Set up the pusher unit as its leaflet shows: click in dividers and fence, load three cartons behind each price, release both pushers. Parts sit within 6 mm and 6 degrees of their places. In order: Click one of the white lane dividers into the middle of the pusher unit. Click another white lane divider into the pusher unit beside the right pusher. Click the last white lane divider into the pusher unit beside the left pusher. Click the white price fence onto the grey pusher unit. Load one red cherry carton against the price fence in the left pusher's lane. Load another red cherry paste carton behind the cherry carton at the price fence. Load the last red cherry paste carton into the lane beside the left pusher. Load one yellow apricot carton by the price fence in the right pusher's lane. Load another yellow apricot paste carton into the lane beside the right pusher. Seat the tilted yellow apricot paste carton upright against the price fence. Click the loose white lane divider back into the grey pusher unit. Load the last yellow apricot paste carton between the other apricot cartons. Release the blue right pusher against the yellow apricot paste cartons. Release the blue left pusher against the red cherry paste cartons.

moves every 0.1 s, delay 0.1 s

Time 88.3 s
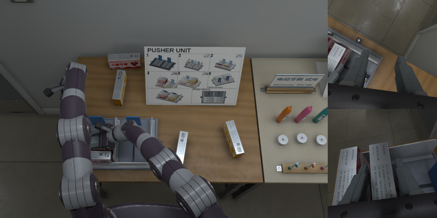C568 R420833357419558501501499600045e501759312 L401804383460590486468500595063e435724328

R519468496500505500500 L481498491497507509500
R533473495500509499500 L477497490498509510500
R544483494500512499500e527474478 L475497490498510512500
R550492493499513499500e528479479 L474496490498510513500e499502497
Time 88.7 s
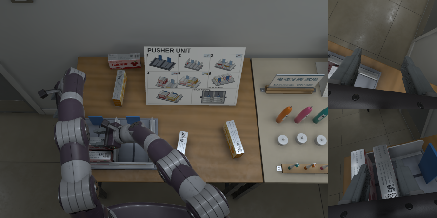C568 R431821356420558511512499599045e507745307 L391803379446584489480500598070e435723326

R552498493499513499500 L474496490498510512500
R552501493499513498500 L474496491499511512500
R552501493499514498500 L474497491500510513500
R553500493499514499500 L477497492500509512500
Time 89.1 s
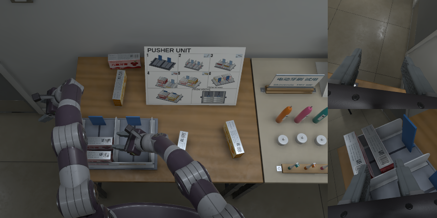C568 R454820353424560526532499595045e520737296 L379802375431572496495500600070e433722322

R552501493499513499500 L481499493500508510500
R547501494499512498500 L486501495500507507500
R541500495499511498500 L491502496500505505500
R531500496500509499500 L496501497501502503500
